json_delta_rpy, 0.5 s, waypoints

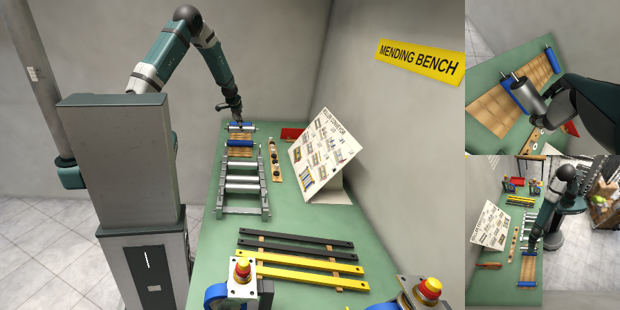R 443 -402 134, -27 -34 -90, 96 -15 -23, 20, tips 15 22 124, 16 71 125, 7 44 63. Base. Camera -685 -223 654, 85 -10 -52, -10 -99 2

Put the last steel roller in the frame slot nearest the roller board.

{"arm": {"position": {"x": -119.3, "y": 12.5, "z": 40.0}, "rotation": {"roll": 0.7, "pitch": 6.1, "yaw": -1.4}, "grip": 0.05, "thumb": {"thumb_x": 1.9, "thumb_y": 22.7, "thumb_z": -6.0}, "index": {"index_x": 2.8, "index_y": -22.8, "index_z": -7.1}, "middle": {"middle_x": 0.0, "middle_y": 0.0, "middle_z": -0.1}}, "base": {"forward": -0.4, "left": 0.0, "turn_left": 0.0}}
